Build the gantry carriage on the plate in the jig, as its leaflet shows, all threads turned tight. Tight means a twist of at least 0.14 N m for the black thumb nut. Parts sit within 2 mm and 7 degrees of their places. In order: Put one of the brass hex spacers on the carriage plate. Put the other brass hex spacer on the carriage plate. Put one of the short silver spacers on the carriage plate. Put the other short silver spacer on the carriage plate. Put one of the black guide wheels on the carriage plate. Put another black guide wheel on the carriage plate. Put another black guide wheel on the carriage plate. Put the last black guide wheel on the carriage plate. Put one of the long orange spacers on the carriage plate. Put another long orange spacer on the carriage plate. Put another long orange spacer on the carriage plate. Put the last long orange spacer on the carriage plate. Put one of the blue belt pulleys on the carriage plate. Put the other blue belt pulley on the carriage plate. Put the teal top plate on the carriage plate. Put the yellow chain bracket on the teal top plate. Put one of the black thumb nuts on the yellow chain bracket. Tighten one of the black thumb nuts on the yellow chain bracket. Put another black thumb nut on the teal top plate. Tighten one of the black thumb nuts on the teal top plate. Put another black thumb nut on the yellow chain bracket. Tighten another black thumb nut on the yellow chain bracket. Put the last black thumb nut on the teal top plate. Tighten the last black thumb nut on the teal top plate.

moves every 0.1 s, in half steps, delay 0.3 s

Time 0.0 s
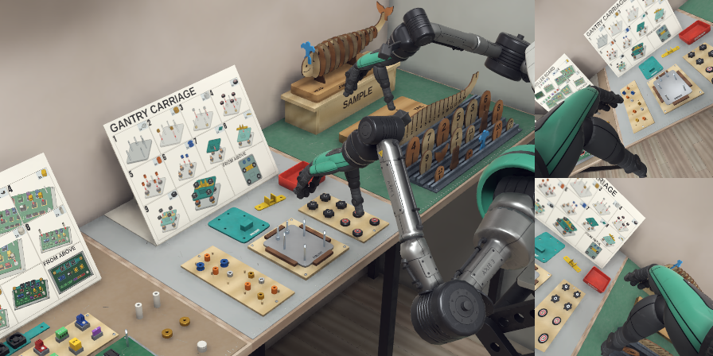C533 R555730701500600500423500563096t515488623i521606624m504606625r487607622l472604602e640718728 L530735603500600500578500437096t515512623i521394624m504394625r487393622l472396602e572741527

hold
B500502500
B501507499
B502515499
B503523498
B504530498
B505536497
B506541496
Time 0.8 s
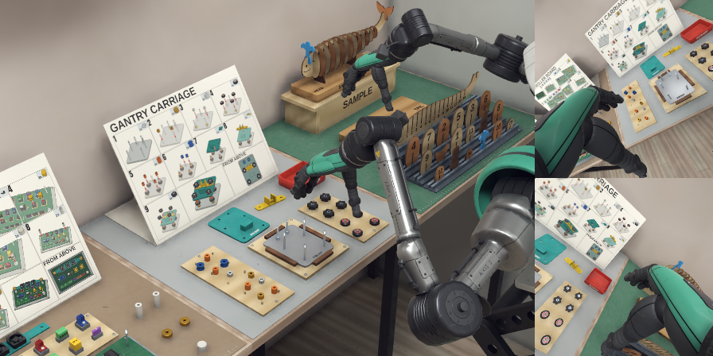C533 R553730699500600500423500564096t515488623i521606624m504606625r487607622l472604602e638718725 L527734601500600500577500437096t515512623i521394624m504394625r487393622l472396602e570741525

B506546496
B507551496
B508555495
B508558495
B508560495
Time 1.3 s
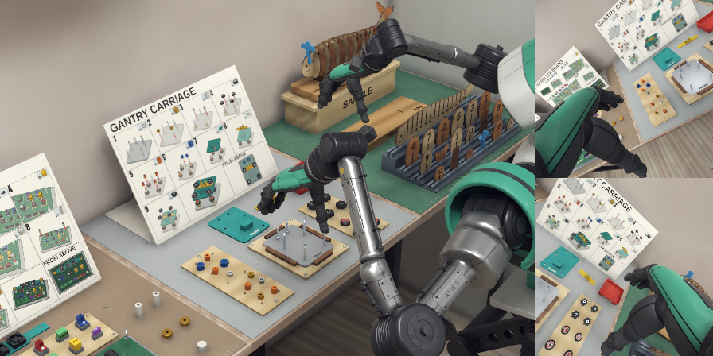C533 R538730685500600500424500564096t515488623i521606624m504606625r487607622l472604602e624718712 L511735587500600500577500436096t515512623i521394624m504394625r487393622l472396602e553741512

B508561495
B508561495
B508561495
B508559495
R500500500 L500500500 B508556495
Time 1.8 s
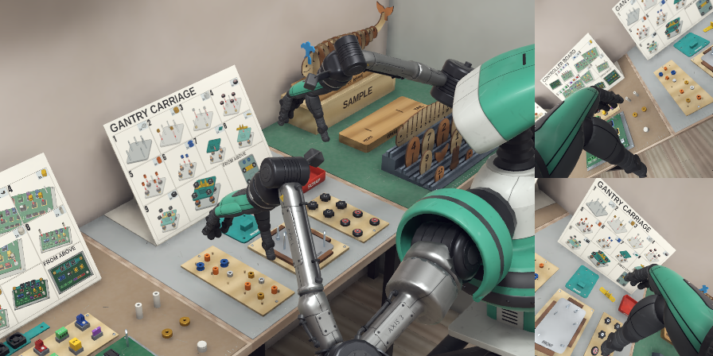C533 R515730665500600500425500566096t515488623i521606624m504606625r487607622l472604602e602718690 L486735568500600500575500434096t515512623i521394624m504394625r487393622l472396602e528741493

B507553495
B507549496
B506544496
B505538497
B504531497
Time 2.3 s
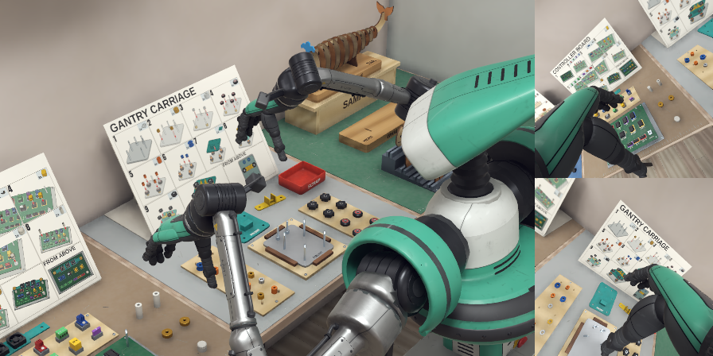C533 R492730646500600500426500567096t515488623i521606624m504606625r487607622l472604602e580718670 L462735550500600500574500433096t515512623i521394624m504394625r487393622l472396602e502741473

B503525498
B502518498
B502511499
hold
hold
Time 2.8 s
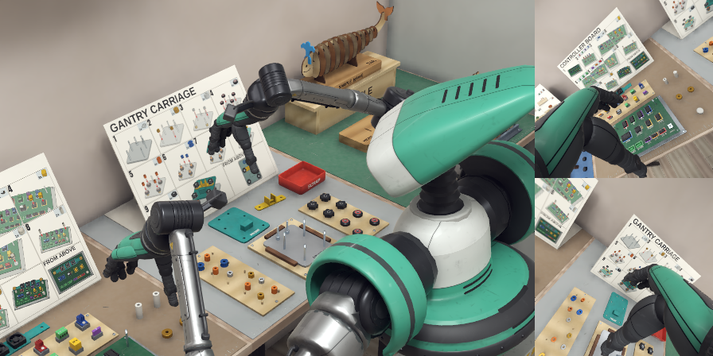C533 R480730635500600500427500568096t515488623i521606624m504606625r487607622l472604602e567718657 L448735539500600500573500432096t515512623i521394624m504394625r487393622l472396602e486741462

hold
hold
hold
hold
hold
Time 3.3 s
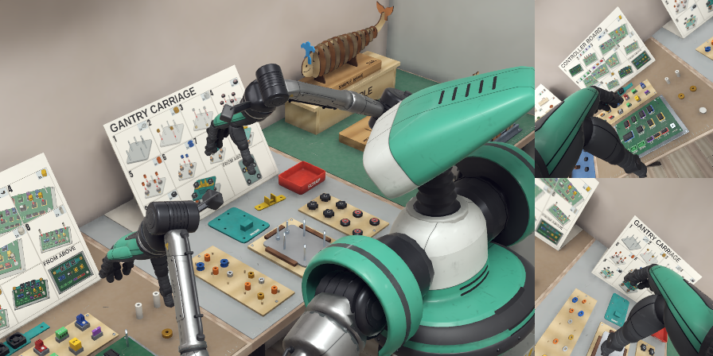C533 R479730635500600500427500568096t515488623i521606624m504606625r487607622l472604602e565718655 L447735539500600500573500432096t515512623i521394624m504394625r487393622l472396602e484741460

hold
hold
Rm500497500
Ri498500500m500480498r500487501l500497502
Ri496500500m501453483r500460494l502476507
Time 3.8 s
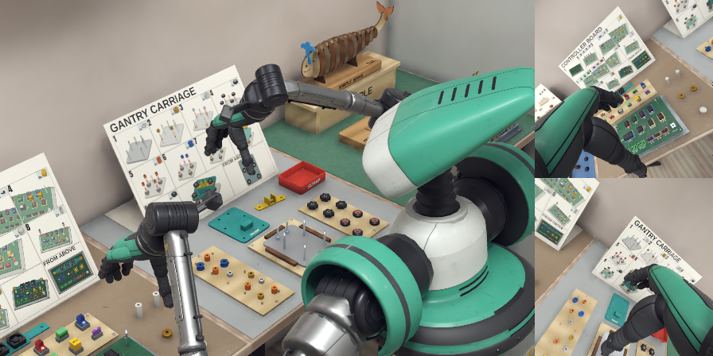C533 R479730634500600500427500568096t515488623i521606624m504606625r487607622l472604602e564718655 L447735539500600500573500432096t515512623i521394624m504394625r487393622l472396602e484741460

Ri495500500m502445459r502440468l506444494
Rm502462455r503450451l507440465
Ri498500500m501486468r503477455l504464454
Rl501492468
Rl500501486
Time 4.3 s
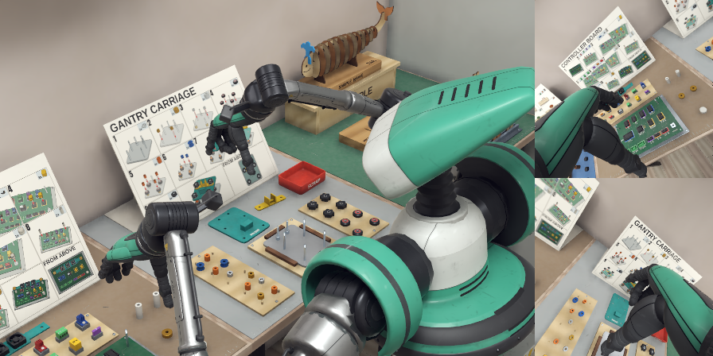C533 R479730634500600500427500568075t515488623i517605624m505550596r488551602l476559604e564718655 L447735539500600500573500432096t515512623i521394624m504394625r487393622l472396602e484741460

Rr500500497l501501494
hold
R501504496497500501500
R499508490491498499500
R501514484487496498500e507502504
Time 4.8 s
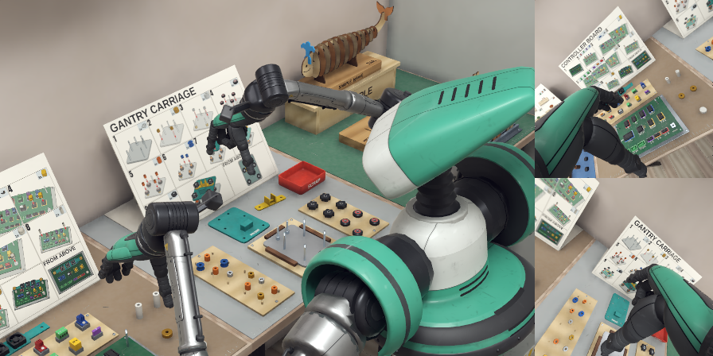C533 R479730634500600500427500568072t515488623i515605624m506544574r490540567l479539560e564718655 L447735539500600500573500432096t515512623i521394624m504394625r487393622l472396602e484741460

R501518479481496500500e510500507
R501520472477496499500e510508507
R504526464471496498500e506516506
R506526458465496499500e509514508
R507526452459496497500e515516510
